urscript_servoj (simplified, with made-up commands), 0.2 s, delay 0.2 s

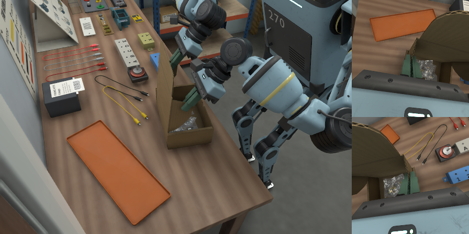R joints 104 15 -83 104 -135 99 92, 541 -21 177, 59 -8 -80, -15 -99 -1, 3. L joints 83 40 -55 114 -136 88 50, 575 181 183, 60 -9 -80, -14 -99 0, 3. Torso joints 432. Base. Camera 821 681 729, -27 -63 -73, -93 38 2
right: servoj([1.8114, 0.2587, -1.4492, 1.8231, -2.3639, 1.7301, 1.6028])
right: rq_move(248)
left: servoj([1.4562, 0.6972, -0.9625, 1.9914, -2.3735, 1.5439, 0.8801])
left: rq_move(249)
set_torso([0.432])
set_base([0.000, 0.000, 0.0000])

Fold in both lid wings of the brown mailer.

right: servoj([1.8280, 0.2386, -1.6218, 1.9540, -2.4437, 1.7448, 1.8294])
right: rq_move(254)
left: servoj([1.3207, 0.7913, -0.9973, 2.1717, -2.5359, 1.4811, 0.9881])
left: rq_move(254)
set_torso([0.433])
